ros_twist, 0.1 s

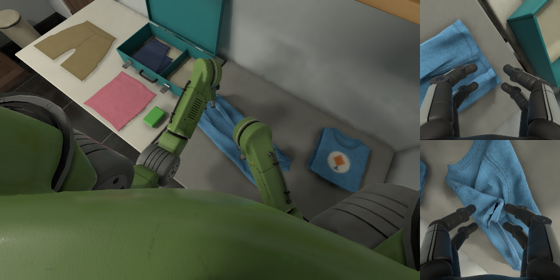R 310 -124 879, 20 -25 -95, -35 89 -31, 46, tips 18 -30 147, 18 31 146, -18 31 147, -18 -31 146. L 520 114 858, 29 8 -95, 88 37 30, 43, tips 18 29 147, 18 -29 147, -18 -29 147, -18 29 146. Base. Camera 86 11 1509, 34 7 -94, 20 -98 0

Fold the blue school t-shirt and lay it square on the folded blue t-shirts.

right_twist: {linear: {x: 0.046, y: -0.008, z: 0.006}, angular: {x: 0.33, y: 0.09, z: -0.33}}
right_gripper: {position: 0.046}
right_thumb: {thumb_x: 0.000, thumb_y: 0.000, thumb_z: 0.000}
right_index: {index_x: 0.000, index_y: 0.000, index_z: 0.000}
right_middle: {middle_x: 0.000, middle_y: 0.000, middle_z: 0.000}
right_ring: {ring_x: 0.000, ring_y: 0.000, ring_z: 0.000}
left_twist: {linear: {x: -0.004, y: 0.004, z: 0.004}, angular: {x: -0.22, y: 0.28, z: 0.58}}
left_gripper: {position: 0.042}
left_thumb: {thumb_x: 0.000, thumb_y: 0.000, thumb_z: 0.000}
left_index: {index_x: 0.000, index_y: 0.000, index_z: 0.000}
left_middle: {middle_x: 0.000, middle_y: 0.000, middle_z: 0.000}
left_ring: {ring_x: 0.000, ring_y: 0.000, ring_z: 0.000}
cmd_vel: {linear: {x: 0.000, y: 0.000}, angular: {z: 0.00}}
